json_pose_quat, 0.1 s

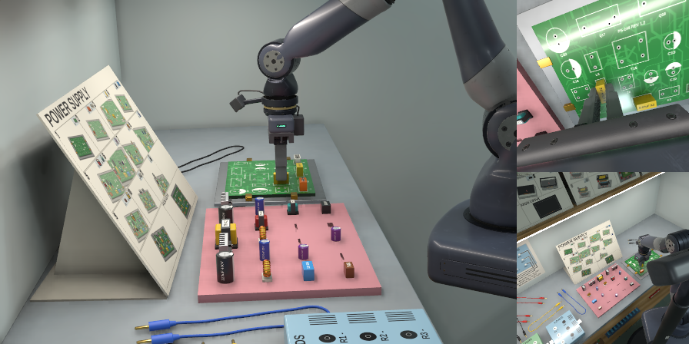R 476 110 39, 0 1 -100, 52 -85 -1, 12. Camera -205 1293 453, 50 -81 -29, -85 -52 -3
{"arm": {"position": [0.476, 0.110, 0.039], "rotation": [0.004, -0.962, -0.273, -0.002], "gripper": 0.012}}

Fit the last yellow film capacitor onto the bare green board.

{"arm": {"position": [0.476, 0.110, 0.037], "gripper": 0.000}}
